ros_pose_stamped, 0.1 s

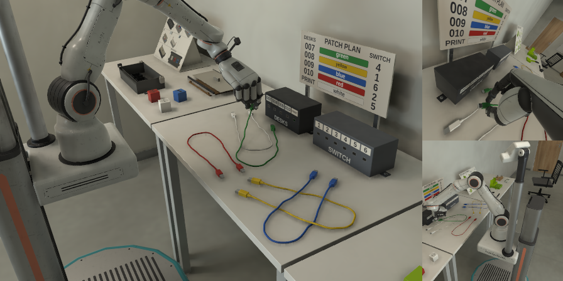R 676 48 81, 16 2 -99, 24 -97 2, 0, tips 20 52 176, 32 79 178, 9 64 89, -14 61 79, -31 59 72. Base. Camera -31 -1128 663, 36 81 -47, 89 -44 -7
pose: {position: {x: 0.6757, y: 0.0478, z: 0.0813}, orientation: {x: -0.989, y: -0.122, z: -0.079, w: 0.002}}
gripper: {position: 0.0000}
thumb: {thumb_x: 0.0199, thumb_y: 0.0518, thumb_z: 0.1758}
index: {index_x: 0.0324, index_y: 0.0789, index_z: 0.1784}
middle: {middle_x: 0.0094, middle_y: 0.0641, middle_z: 0.0890}
ring: {ring_x: -0.0141, ring_y: 0.0607, ring_z: 0.0791}
little: {little_x: -0.0312, little_y: 0.0594, little_z: 0.0718}
base: {forward: 0.0000, left: 0.0000, turn_left: 0.000}

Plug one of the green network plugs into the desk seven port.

pose: {position: {x: 0.6889, y: 0.0581, z: 0.0750}, orientation: {x: -0.996, y: -0.042, z: -0.078, w: -0.011}}
thumb: {thumb_x: 0.0296, thumb_y: 0.0788, thumb_z: 0.1659}
index: {index_x: 0.0286, index_y: 0.0494, index_z: 0.1639}
middle: {middle_x: 0.0093, middle_y: 0.0642, middle_z: 0.0890}
ring: {ring_x: -0.0147, ring_y: 0.0604, ring_z: 0.0794}
little: {little_x: -0.0304, little_y: 0.0591, little_z: 0.0722}
